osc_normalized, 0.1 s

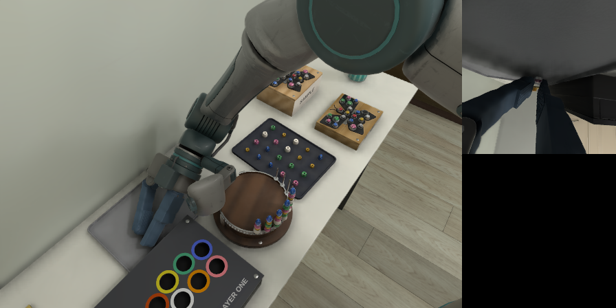R 645 -15 22, 14 85 -51, -96 24 12, 11. Base. Camera 410 145 565, 25 -58 -78, -92 -39 0

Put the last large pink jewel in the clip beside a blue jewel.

[-0.001, 0.003, 0.006, 0.003, 0.002, 0.001, 0.80, 0.000, 0.000, 0.000]
